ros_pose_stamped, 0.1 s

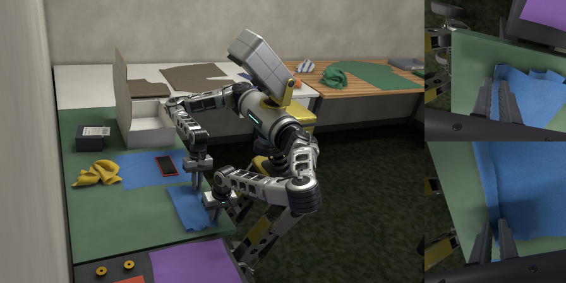R 315 -7 21, 0 18 -98, 100 -1 0, 11. L 318 180 21, 0 -17 -98, 100 -1 0, 12. Base. Camera 790 1038 895, -38 -78 -50, -92 38 11
right_pose: {position: {x: 0.3145, y: -0.0071, z: 0.0209}, orientation: {x: -0.707, y: -0.702, z: -0.062, w: 0.062}}
right_gripper: {position: 0.0115}
left_pose: {position: {x: 0.3178, y: 0.1798, z: 0.0210}, orientation: {x: 0.707, y: 0.702, z: -0.061, w: 0.062}}
left_gripper: {position: 0.0117}
base: {forward: 0.0000, left: 0.0000, turn_left: 0.000}

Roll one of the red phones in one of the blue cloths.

right_pose: {position: {x: 0.3135, y: -0.0070, z: 0.0210}, orientation: {x: -0.707, y: -0.701, z: -0.062, w: 0.062}}
right_gripper: {position: 0.0184}
left_pose: {position: {x: 0.3178, y: 0.1799, z: 0.0213}, orientation: {x: 0.707, y: 0.702, z: -0.061, w: 0.062}}
left_gripper: {position: 0.0077}
